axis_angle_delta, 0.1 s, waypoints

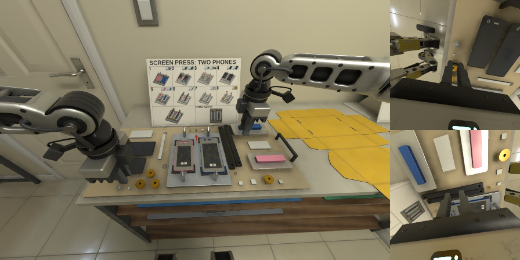R 463 -187 929, 0 0 -100, -100 -1 0, 20. L 314 186 896, 1 0 -100, 100 -1 1, 12. Base. Camera 124 -2 1230, 75 -2 -66, -3 -100 0

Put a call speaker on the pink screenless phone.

right position: 0.0 0.0 0.0
left position: 9.6 -9.2 2.7; rotation: 0.00 0.00 -1.00 52.1; gripper: 1.0
base: 0.0 0.0 0.0
